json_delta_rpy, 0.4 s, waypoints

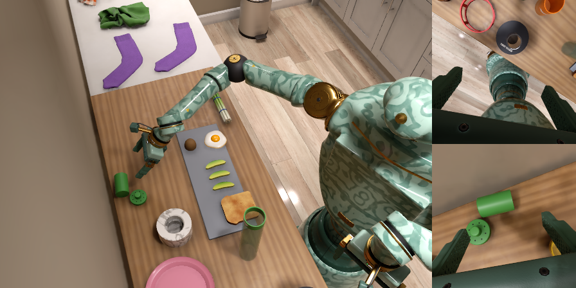R 533 -586 120, 54 -27 -80, -48 -88 -3, 100. L 391 132 364, 0 0 -100, 0 -100 0, 110. Base. Camera 799 119 1196, -39 -44 -81, -76 65 1

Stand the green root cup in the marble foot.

{"right": {"position": {"x": 55.1, "y": -9.8, "z": -70.7}, "rotation": {"roll": 0.0, "pitch": 0.0, "yaw": 0.9}}, "left": {"position": {"x": -0.1, "y": 0.2, "z": 0.0}}, "base": {"forward": 0.0, "left": -0.1, "turn_left": 0.0}}
